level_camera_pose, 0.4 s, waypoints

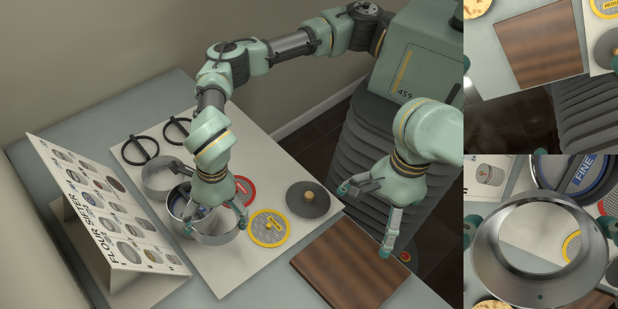R -33 755 457, 0 100 0, 82 0 57, 118, tips 0 -69 148, 58 32 147, -58 33 147. L 289 656 399, 0 100 0, -79 0 62, 142, tips 0 82 147, 71 -41 147, -71 -41 147. Base. Camera 1795, 0 77 64, 100 -1 0
R492689364500600500582500557118t500500500i500500500m500500500 L572664350500600500421500562142t500500500i500500500m500500500 B500500500

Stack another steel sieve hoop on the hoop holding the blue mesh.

R477688384501600500582499557103t500510502i482491501m518489501
